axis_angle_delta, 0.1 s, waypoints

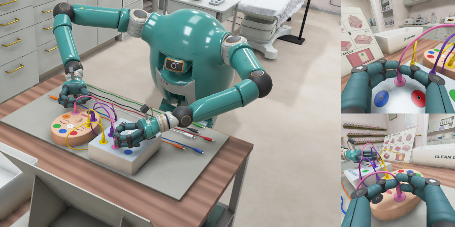R 644 -144 95, 77 64 -8, 63 -77 -7, 0, tips 0 -9 129, 12 3 132, -12 11 131. L 753 98 109, 72 -66 -21, -69 -72 -13, 0, tips 0 10 131, 12 -6 128, -12 -8 133. Base. Camera 1681 721 912, -77 -36 -53, -47 88 9

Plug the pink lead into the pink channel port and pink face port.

right position: 0.0 0.0 -1.4; rotation: -0.24 0.97 0.08 0.7; thumb: 0.0 1.4 -1.0; index: 0.0 -1.2 -0.9; middle: 0.0 -1.2 -0.7
left position: 0.0 0.0 -1.2; rotation: -0.98 -0.02 -0.17 0.4; gripper: 0.0; thumb: 0.0 -1.6 -1.2; index: 0.0 0.4 -0.3; middle: 0.0 1.8 -1.0
base: 0.0 0.0 0.0
